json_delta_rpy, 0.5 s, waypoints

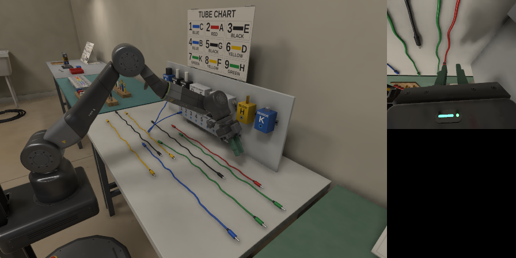R 695 -335 950, 14 -55 -83, 97 25 0, 22. Base. Camera 106 -821 1422, 53 72 -45, 81 -59 1

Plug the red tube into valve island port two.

{"arm": {"position": {"x": -4.9, "y": -114.1, "z": -35.5}, "rotation": {"roll": -0.5, "pitch": 0.0, "yaw": -15.4}}}
